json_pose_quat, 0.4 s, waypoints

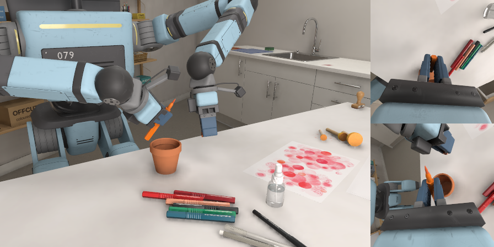R 625 45 1064, -30 76 -57, 92 6 -39, 11. L 644 176 1003, 29 -1 -96, 85 -46 26, 13. Camera 1265 -285 1301, -80 50 -34, 52 85 1
{"right": {"position": [0.625, 0.045, 1.064], "rotation": [0.434, -0.667, -0.585, -0.158], "gripper": 0.011}, "left": {"position": [0.644, 0.176, 1.003], "rotation": [0.081, 0.847, 0.512, 0.120], "gripper": 0.013}}

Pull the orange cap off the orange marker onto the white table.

{"right": {"position": [0.612, 0.066, 1.074], "rotation": [0.407, -0.601, -0.633, -0.269], "gripper": 0.000}, "left": {"position": [0.612, 0.229, 0.962], "rotation": [0.029, 0.792, 0.608, 0.042], "gripper": 0.000}}
